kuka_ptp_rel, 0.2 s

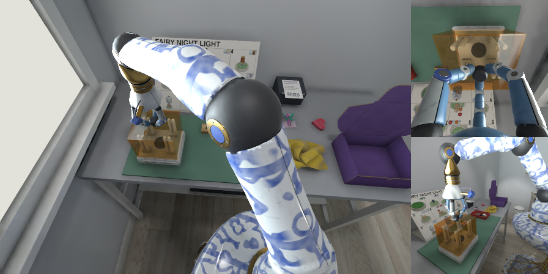R joints -57 36 7 71 -5 72 -13, 331 484 186, 2 2 -100, 24 97 2, 22, tips 0 -18 146, 17 10 146, -17 10 146. Torso joints 467. Camera 7 177 699, 52 20 -83, 36 -93 0

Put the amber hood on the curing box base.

PTP_REL {A1 0.04, A2 0.14, A3 -0.01, A4 0.01, A5 -0.01, A6 -0.13, A7 -0.05}
GRIP(20.1)
SET_thumb({thumb_x 0.0, thumb_y -15.1, thumb_z 6.4})
SET_index({index_x 20.8, index_y 10.4, index_z 12.0})
SET_middle({middle_x -20.9, middle_y 11.3, middle_z 12.0})
